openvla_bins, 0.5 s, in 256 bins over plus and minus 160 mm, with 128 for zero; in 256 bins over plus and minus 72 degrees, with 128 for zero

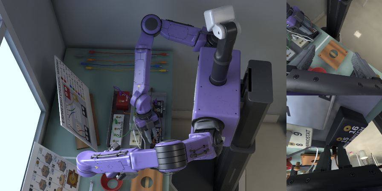R 44 203 1752, 27 87 41, 90 -38 22, 20. L -58 272 1481, 67 14 73, 42 74 -52, 94. Base. Camera 1624, -3 -56 -83

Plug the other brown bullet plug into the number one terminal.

123 107 115 128 128 128 51 128 128 128 128 128 128 255 128 128 128
